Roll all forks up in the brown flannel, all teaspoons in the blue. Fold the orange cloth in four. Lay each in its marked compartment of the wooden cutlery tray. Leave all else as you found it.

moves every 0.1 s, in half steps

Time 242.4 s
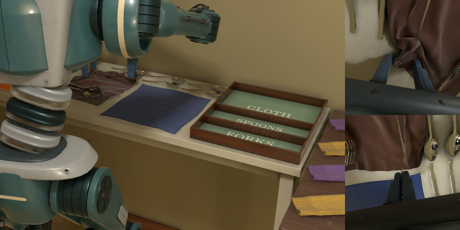C528 R468668642492600504544500590004e521606582 L431677666500600500456500410040e380610612

L500500500502500501497
hold
L498500499500500500497
hold
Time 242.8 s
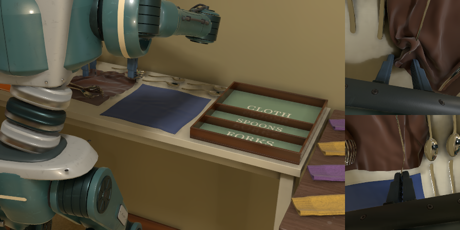C528 R468668642492600504544500590004e521606582 L431677666500600500456500410034e379610612

L500500500500500500497
hold
L500500500500500500497
hold
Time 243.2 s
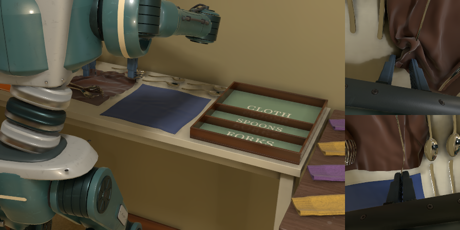C528 R468668642492600504544500590004e521606582 L431677666500600500456500410028e379610612

L500500500500500500497
hold
L500500500500500500497
hold
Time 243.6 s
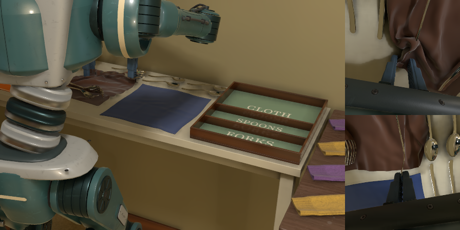C528 R468668642492600504544500590004e521606582 L431677666500600500456500410022e379610612

L500500500500500500497
hold
hold
hold
L500500500500500500497
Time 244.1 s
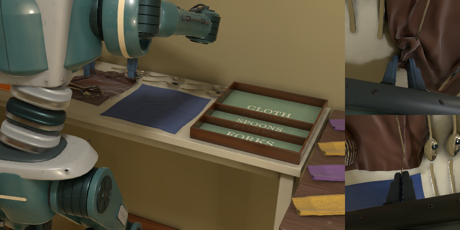C528 R468668642492600504544500590004e521606582 L431677666500600500456500410016e379610612

hold
L500500500500500500497
hold
hold
hold
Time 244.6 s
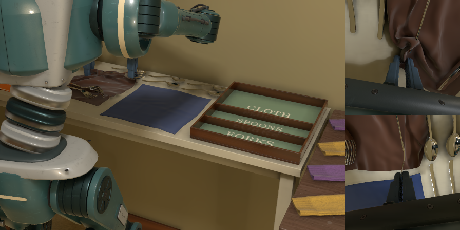C528 R468668642492600504544500590004e521606582 L431677666500600500456500410013e379610612

L500500500500500500497
hold
L500500500500500500497
hold
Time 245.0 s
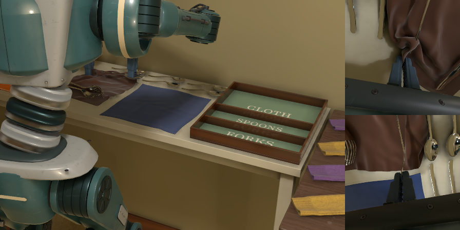C528 R468668642492600504544500590004e521606582 L431677666500600500456500410005e379610612

L500502500500500500503
L500502500500500500497
L500502500500500500497
hold
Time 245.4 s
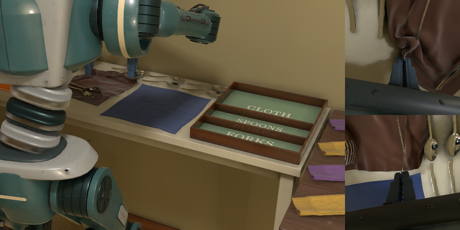C528 R468668642492600504544500590004e521606582 L431677666500600500456500410003e379610612

hold
hold
L500500500500500500506
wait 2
L497498501
L497494503
L494492504
L491492505
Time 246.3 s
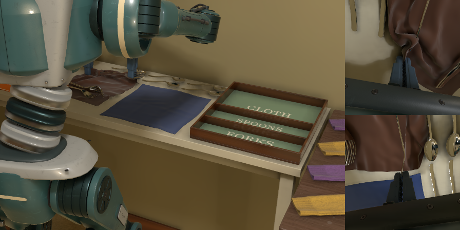C528 R468668642492600504544500590004e521606582 L430676666500600500456500410003e379610612

L489494506
L485498509
L482500512
L476500516
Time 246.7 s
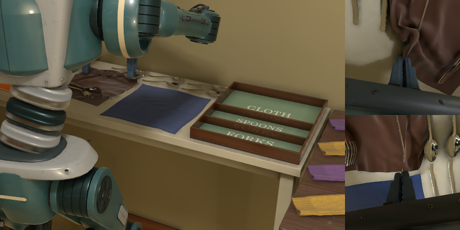C528 R468668642491600504544500590004e521606582 L428675668501600500456500410003e377609612

L471500518
L465500522
L475500518
L478500517
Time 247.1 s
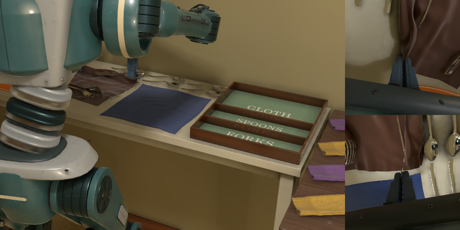C528 R468668642492600504544500590004e521606582 L422675672500600500456500410003e376608613

L481500514
L485498511
L488500508
L493500506
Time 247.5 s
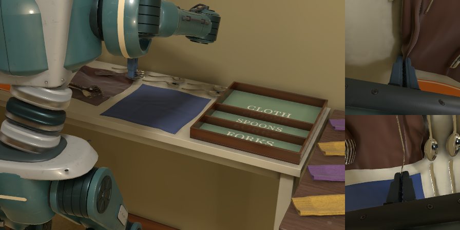C528 R468668642492600504544500590004e521606582 L418675674500600500456500410003e375608613

L497500503
hold
hold
L499502502
L499504502500500500510
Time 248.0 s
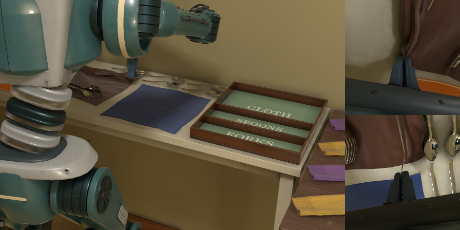C528 R468668642492600504544500590004e521606582 L418675674500600500456500410003e375608613

L500504500500500500503
L501504498500500500507
hold
L502498501500500500515
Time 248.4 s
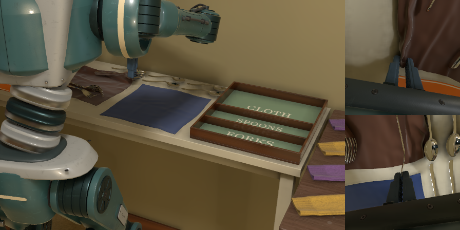C528 R468668642492600504544500590004e521606582 L418676674500600500456500410013e376608613

L500496500
L500492500e494490504
L499480497500502500500
L500466496
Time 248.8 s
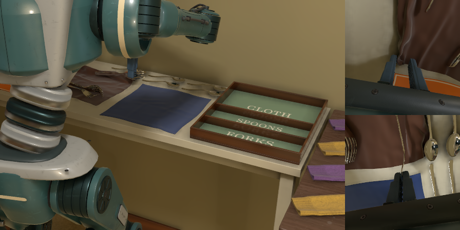C528 R468668642492600504544500590004e521606582 L418673674500600501456500410024e374606614

L499462491498504499500
L499466487498506499500
L496482477500508500500
L493498469500508500497
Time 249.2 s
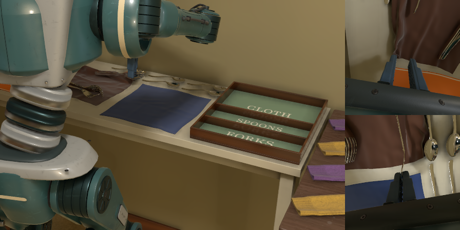C528 R468668642492600504544500590004e521606582 L418667672500600500453500412024e368605614

L490506457500510500500
L489506448500512500500
L487508443498512499500
L487508441497510501500
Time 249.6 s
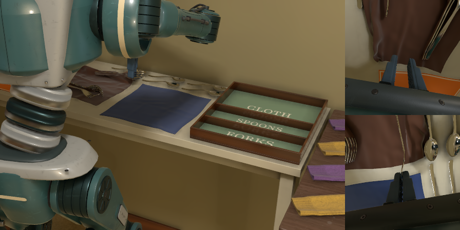C528 R468668642492600504544500590004e521606582 L415668661500600501445501417021e357608612

L489510443497510501500
L490508451500510500497
L491506464500508500500
L495504476
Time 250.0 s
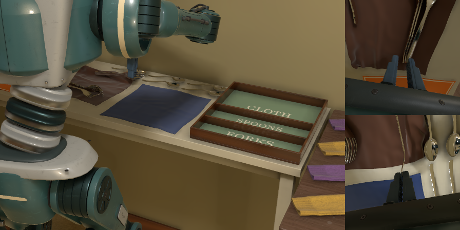C528 R468668642492600504544500590004e521606582 L413669650500600501439501421018e349611609

L496502488498502499500
hold
L500500500
hold
hold
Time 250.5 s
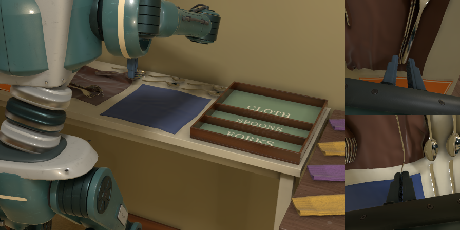C528 R468668642492600504544500590004e521606582 L412670648500600500438500421018e348611608

hold
L511496489500498500497e503494503
L522494479500494500500
L531492467500490500497
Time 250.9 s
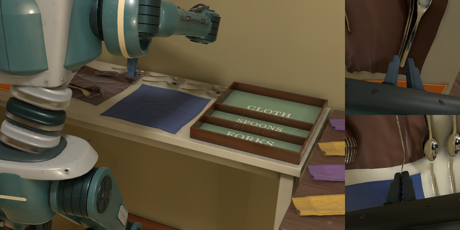C528 R468668642492600504544500590004e521606582 L415669645500600500441500419012e349610609

L539492458500488500500
L544494455500486500497
L543498457500486500500
L547500459500486500497
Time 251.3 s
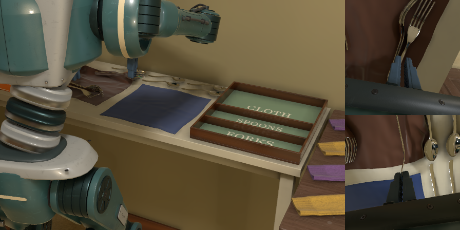C528 R468668642492600504544500590004e521606582 L425668636500600500450501414004e353613609

L546502461499486502500
L540504467499490502500
L530506475500494500500
L519514486
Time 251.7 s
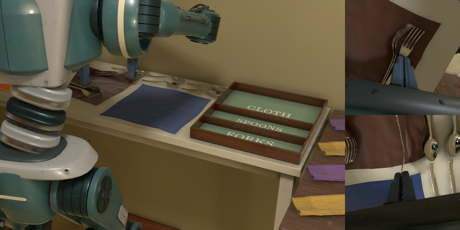C528 R468668642492600504544500590004e521606582 L433669629500600500456500410001e360615609

L509520493500498500500
L505520498
L503518499
L502512501
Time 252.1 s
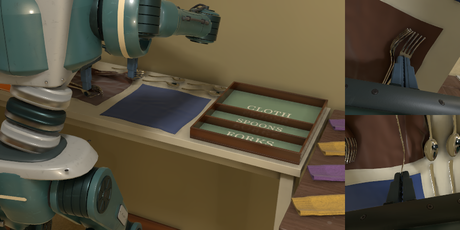C528 R468668642492600504544500590004e521606582 L434673629500600500456500410001e362617608

L502504505
L505500509
L506500511
L507500514
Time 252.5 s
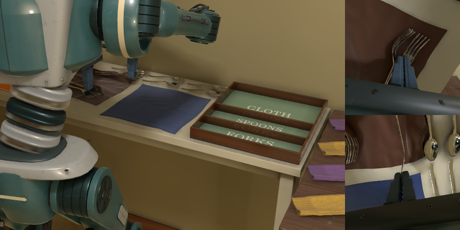C528 R468668642492600504544500590004e521606582 L435674631500600500456500410001e363617609

L507500516
L507498514
L505500513
L504500510
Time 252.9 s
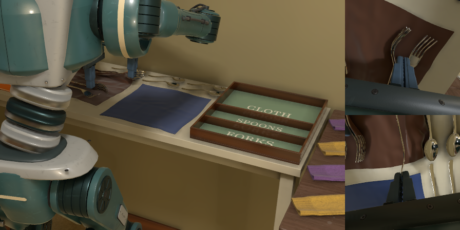C528 R468668642492600504544500590004e521606582 L437674634500600500456500410001e365617609

L501498507500500500508
L491488507501502498500
L477478510501506498510
L462466515500508500500
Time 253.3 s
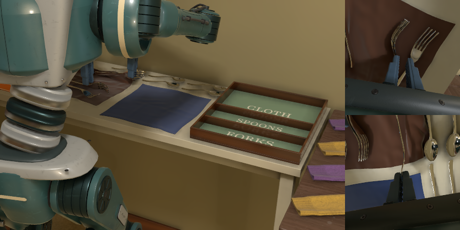C528 R468668642492600504544500590004e521606582 L433670636500600500454501411014e363615610

L455460516499510502508
L459464516500508500500
L469472511500506500500
L482486506
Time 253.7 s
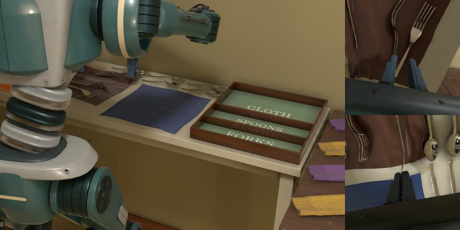C528 R468668642492600504544500590004e521606582 L425663638500600501449501414022e355611610

hold
hold
L502508496500504500500
L502516490500510500497
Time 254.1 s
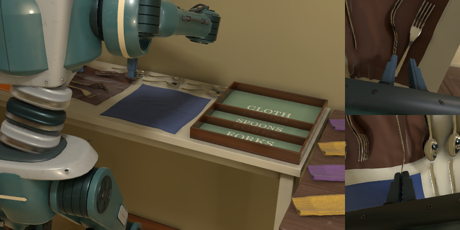C528 R468668642492600504544500590004e521606582 L425664638500600500447500415021e355611610

L504526484500514500500
L505532483500516500500
L505528483498514499500e499506497
L503520488498510499500
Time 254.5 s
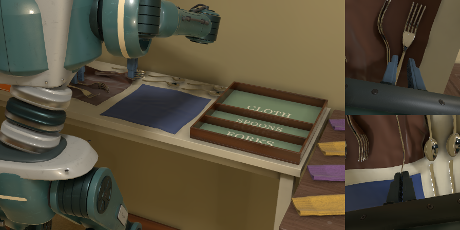C528 R468668642492600504544500590004e521606582 L426670634500600500438500421019e355613609

L500510494
hold
hold
hold
L500506500
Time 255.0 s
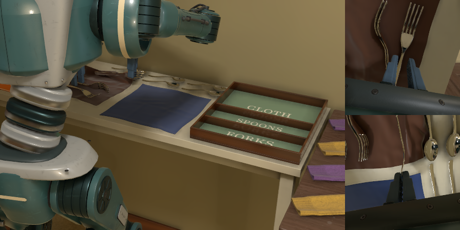C528 R468668642492600504544500590004e521606582 L426671634500600500437500422019e355614609

L499512502
L500518500
L498520499
L498520499
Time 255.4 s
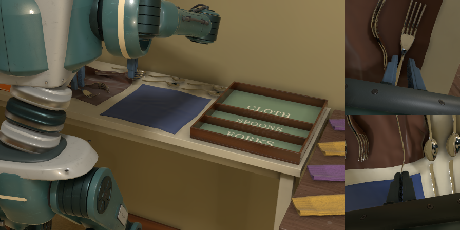C528 R468668642492600504544500590004e521606582 L426675634500600500437500422019e355615609

L499514502
hold
L500502500
L500502500502500501496
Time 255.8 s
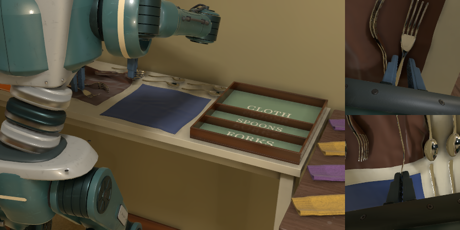C528 R468668642492600504544500590004e521606582 L426676634500600500437500422019e355616608

L500500500
L501498498500500500496
hold
L500500500
L500500500500500500496
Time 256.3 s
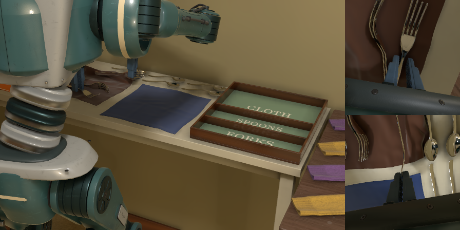C528 R468668642492600504544500590004e521606582 L426676634500600500437500422015e355616608

hold
L500500500500500500496
hold
hold
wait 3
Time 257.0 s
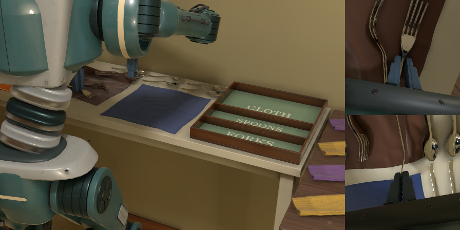C528 R468668642492600504544500590004e521606582 L426676634500600500437500422009e355616608

L500500500500500500503
L500500500500500500503
L500500500500500500497
hold
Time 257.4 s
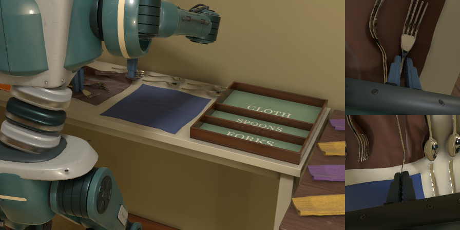C528 R468668642492600504544500590004e521606582 L426676634500600500437500422009e355616608

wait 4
L500500500500500500503
L500500500500500500503
L500500500500500500497
L500500500500500500497
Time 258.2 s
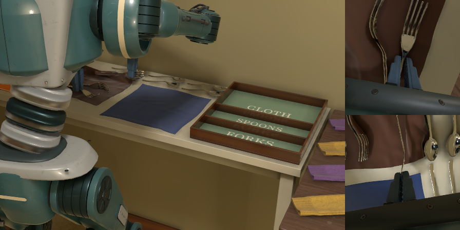C528 R468668642492600504544500590004e521606582 L426676634500600500437500422007e355616608

hold
L500500500500500500497
hold
hold
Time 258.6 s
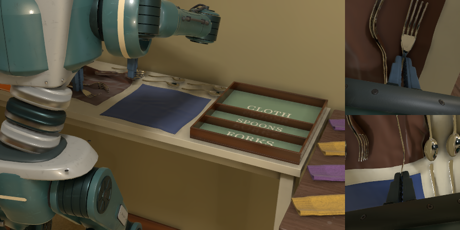C528 R468668642492600504544500590004e521606582 L426676634500600500437500422006e355616608

hold
hold
L500492500504500495500
L500484500507498492500
L500482500513496488500
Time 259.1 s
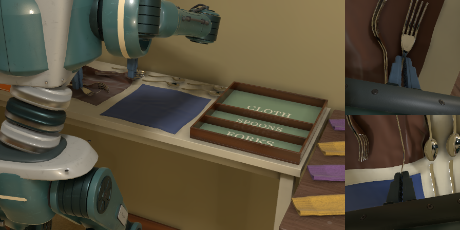C528 R468668642492600504544500590004e521606582 L426674634504600504438506422006e353615608

L502484501519494486500
L500490500519492486500
L500496500518494488500
L501500503522494488500
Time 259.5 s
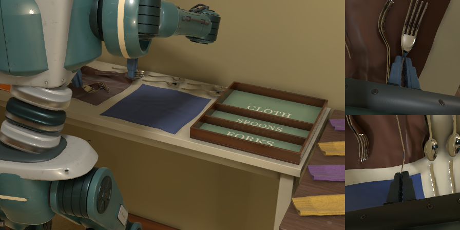C528 R468668642492600504544500590004e521606582 L426672634513597520444524421006e347616605

L501502503525492486500
L501500503526490485500
L503500503527490483500
L503500503527490483500
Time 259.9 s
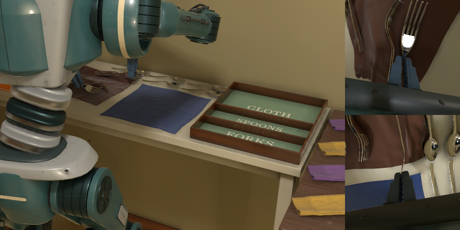C528 R468668642492600504544500590004e521606582 L427672635522589540454546424006e341619601

L503500503528490484500
L503500503528490484500
L505500504526492485500
L504500506526492485500
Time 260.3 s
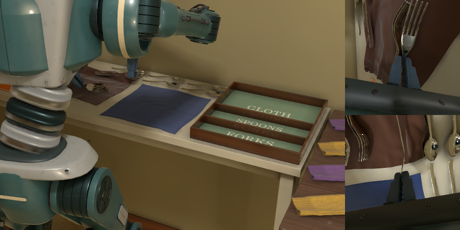C528 R468668642492600504544500590004e521606582 L427672636529575559465566433006e337624596

L504502506525492486500
L503500503522492488500
L503498503520494489500
L502500505515496491500
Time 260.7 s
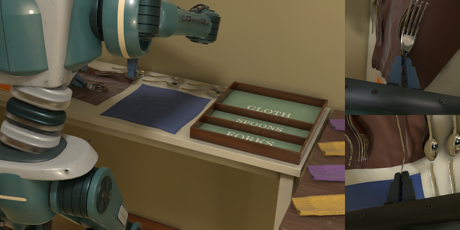C528 R468668642492600504544500590004e521606582 L428672637531562572475578443006e336629591

L502502505511498494500
L502502505508498497500e503504499
L502502505507500499500
L502502505507500499500
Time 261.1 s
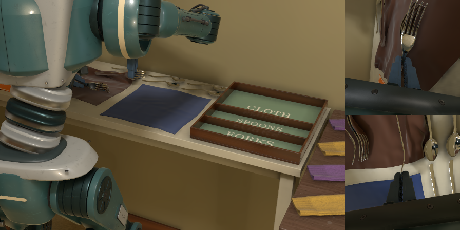C528 R468668642492600504544500590004e521606582 L429673638532557575477582447006e336631590

L503506503505500498500
L503504503503500497500
L501504503
hold
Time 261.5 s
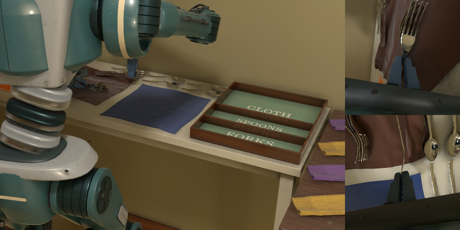C528 R468668642492600504544500590004e521606582 L429674639533555577479584450006e337632589

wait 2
L502498501
L501498503500500500506
L501498503
L501498503500500500510
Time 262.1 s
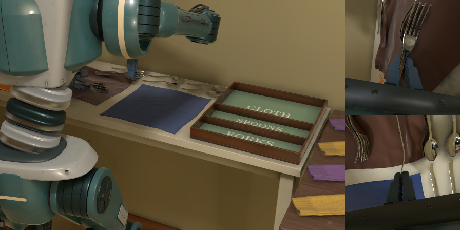C528 R468668642492600504544500590004e521606582 L429674639533555577479584450012e337632589

L502498505495500502500
L502498505487500505505
L502498505481500509500
L502500505476500512500
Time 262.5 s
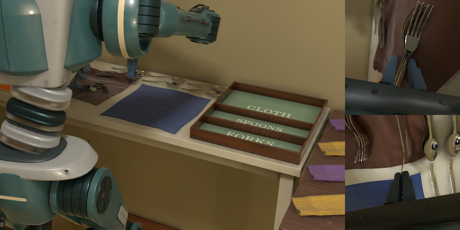C528 R468668642492600504544500590004e521606582 L430673640531560573476580444022e338630592

L502500505471500512500
L502500505471502514503
L503502503468504515500
L501504503466502514500
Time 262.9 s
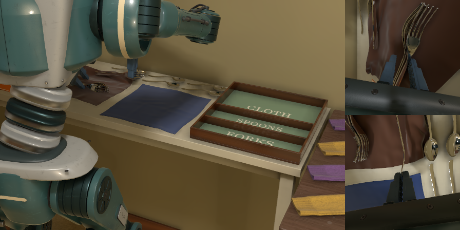C528 R468668642492600504544500590004e521606582 L430673641525577558469563429025e343625598

L501504503468502515500
L501504503468504515500
L499504502468504515500
L499504502468502515500
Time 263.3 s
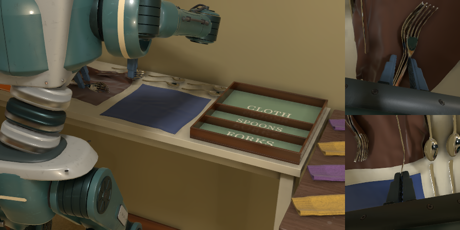C528 R468668642492600504544500590004e521606582 L430674642516593533460537416025e349621604

L500504500470502516500
L502504501470504516500
L500506500471504514500
L499504502475502514500
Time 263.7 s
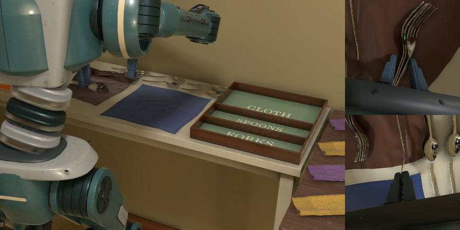C528 R468668642492600504544500590004e521606582 L430675642505599510455511411025e358618608

L500504500483500510500
L502502501489500506500
L500500500
hold
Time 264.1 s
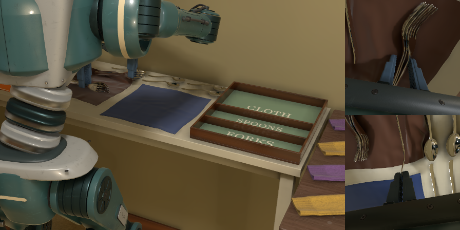C528 R468668642492600504544500590004e521606582 L431676642500600500455500411025e363617609

L500500500500500500500
hold
hold
L498500499500500500497
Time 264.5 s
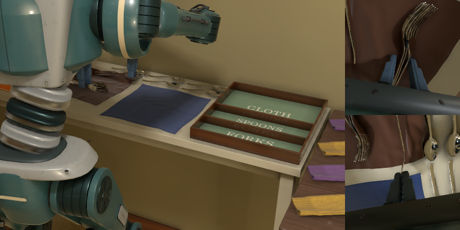C528 R468668642492600504544500590004e521606582 L431676642500600500455500411025e363617609

hold
L499502497500500500497
L498502495
L498500495500500500497
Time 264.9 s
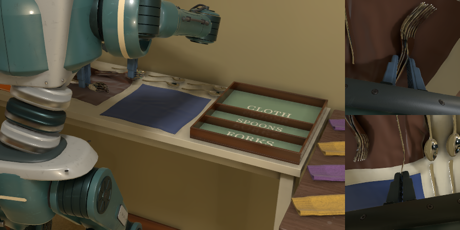C528 R468668642492600504544500590004e521606582 L430676641500600500455500411019e362617609

hold
hold
L498500499500500500497
hold
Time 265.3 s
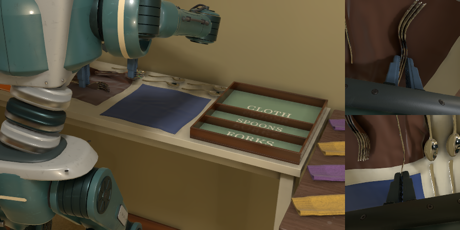C528 R468668642492600504544500590004e521606582 L430676641500600500455500411013e362617609

hold
L500500500500500500497
hold
L500500500500500500497
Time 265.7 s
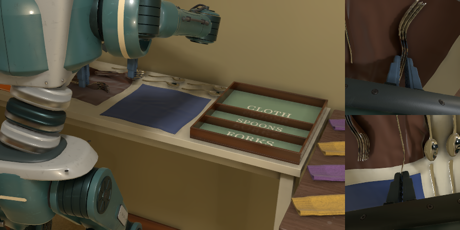C528 R468668642492600504544500590004e521606582 L430676641500600500455500411011e362617609

hold
L500498500
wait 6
L500500500
hold
